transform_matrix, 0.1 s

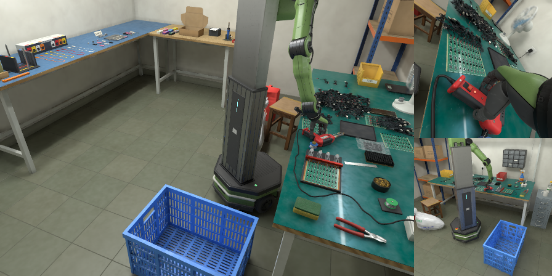R 40 -457 788, 1 -15 -99, 100 6 0, 61, tips 15 12 124, 24 89 125, 6 87 125, -10 40 66. Base. Camera -1167 -1278 1594, 44 72 -54, 86 -50 4
matrix: -0.055 0.998 0.010 0.040 0.987 0.056 -0.151 -0.457 -0.151 0.002 -0.989 0.788; gripper: 0.061; thumb: 0.015 0.012 0.124; index: 0.024 0.089 0.125; middle: 0.006 0.087 0.125; ring: -0.010 0.040 0.066
base: 0.000 0.000 0.000

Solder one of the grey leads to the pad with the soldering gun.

matrix: -0.055 0.998 0.009 0.040 0.987 0.056 -0.149 -0.459 -0.150 0.001 -0.989 0.787; gripper: 0.057; thumb: 0.015 0.016 0.124; ring: -0.010 0.040 0.065
